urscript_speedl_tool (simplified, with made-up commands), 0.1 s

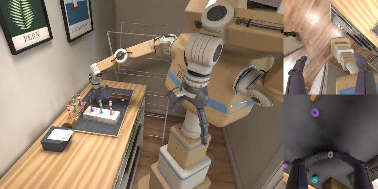R -301 794 1085, 0 100 0, 48 0 -88, 11, tips 0 -15 129, 0 13 130. L 151 365 403, 0 100 0, -49 0 87, 126, tips 0 75 146, 0 -74 147. Base. Camera 806, 2 54 84, 100 -4 0

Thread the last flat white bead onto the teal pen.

right: speedl(in_tool([0.015, 0.086, -0.178, 0.00, 0.00, 0.00]), a=5)
right: rq_move(255)
right: set_thumb([0.000, 0.000, 0.000])
right: set_index([0.000, 0.000, 0.000])
left: speedl(in_tool([0.000, 0.000, 0.000, 0.00, 0.00, 0.00]), a=5)
left: rq_move(0)
left: set_thumb([0.000, 0.000, 0.000])
left: set_index([0.000, 0.000, 0.000])
set_base([0.000, 0.000, 0.00])
